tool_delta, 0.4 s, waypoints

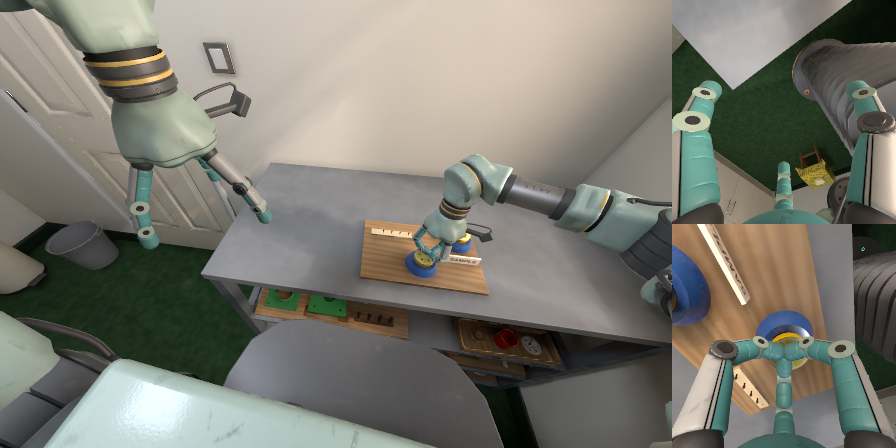R 257 508 347, -5 99 -10, -85 -9 -52, 0, tips 0 -8 132, 6 4 132, -7 4 132. L -181 222 236, 0 100 0, 98 0 -21, 142, tips 0 82 147, 71 -41 147, -71 -41 147. Base. Camera 1428, 0 74 67, 100 0 0

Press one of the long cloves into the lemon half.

R500499502500500500501t500505496i497499499m507494494 L500500500 B500499500
